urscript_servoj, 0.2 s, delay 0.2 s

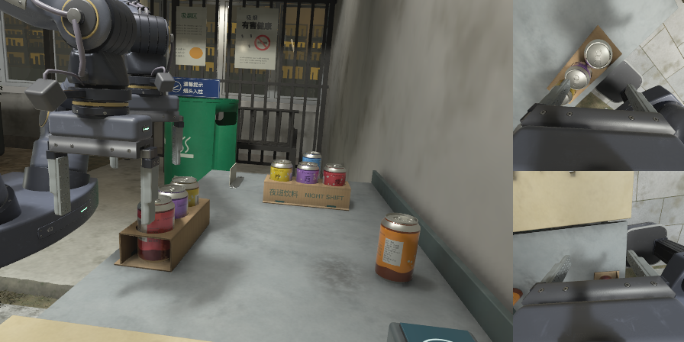R joints 24 16 13 94 -25 68 -88, 438 -363 982, 0 0 -100, -100 8 0, 106. L joints -40 47 12 75 -22 75 4, 408 -128 1002, 0 0 -100, -82 -58 0, 105. Torso joints 479. Base. Camera 654 -803 1142, -5 98 -21, 100 7 6
servoj([0.4199, 0.2837, 0.2296, 1.6328, -0.4357, 1.1917, -1.5416]) # right
rq_move(9) # right
servoj([-0.7016, 0.8130, 0.2121, 1.3169, -0.3911, 1.3170, 0.0658]) # left
rq_move(11) # left
set_torso([0.479])
set_base([0.000, 0.000, 0.0000])

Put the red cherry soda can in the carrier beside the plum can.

servoj([0.4205, 0.2853, 0.2292, 1.6309, -0.4360, 1.1915, -1.5425]) # right
servoj([-0.6768, 0.6635, 0.2187, 1.5397, -0.3788, 1.2501, 0.0889]) # left
set_base([0.000, 0.000, -0.0002])
